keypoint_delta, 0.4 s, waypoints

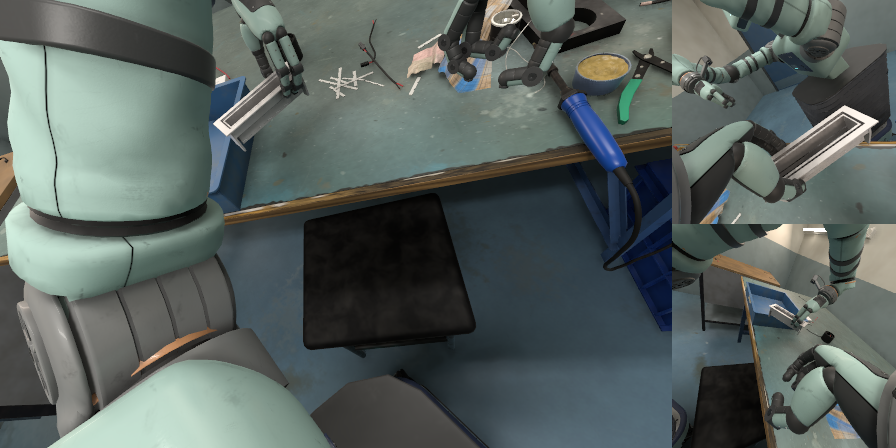R 75 191 229, -22 93 -28, -74 2 67, 10, tips 14 24 91, 14 56 91, 5 36 62. L -157 226 382, -15 97 -20, -68 5 73, 32, tips 12 -16 104, 17 -61 105, 4 -61 105. Camera 356, -27 83 50, 95 31 0

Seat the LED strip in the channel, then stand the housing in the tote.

R500500500496500503503499497t501499500i501500500m500500500 L356497516506498492481500510t501481496i500512497m500507498
